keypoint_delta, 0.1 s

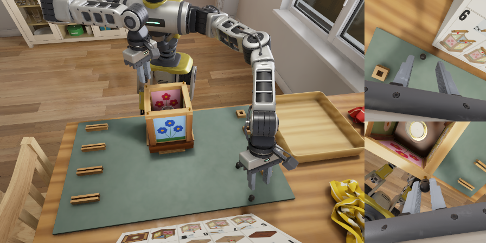R -135 467 619, 0 100 0, -60 0 -80, 17. L 230 601 281, 13 94 -31, -93 0 -37, 41. Base. Camera 732, 0 75 66, 100 0 0

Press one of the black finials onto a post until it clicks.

R500500500490500487510500513 L501544496502500498501501500 B500500500
